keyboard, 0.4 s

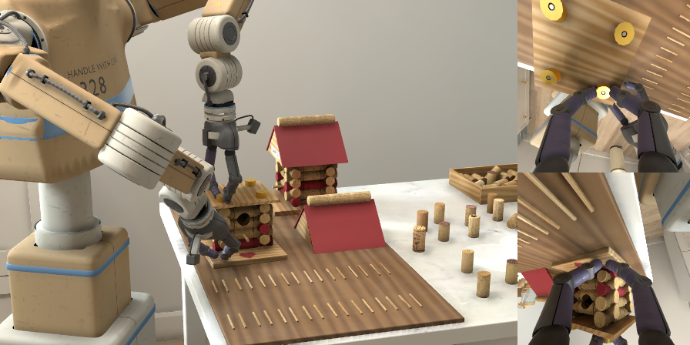R -83 622 1535, 20 75 63, -95 1 30, 4, tips 0 -10 146, 0 10 147. L -77 518 1583, 0 100 0, 59 0 -80, 15, tips 0 16 145, 0 -16 146. Base. Camera 658, 0 29 96, 100 1 0

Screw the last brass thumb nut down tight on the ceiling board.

R> z4 L> e11 x14
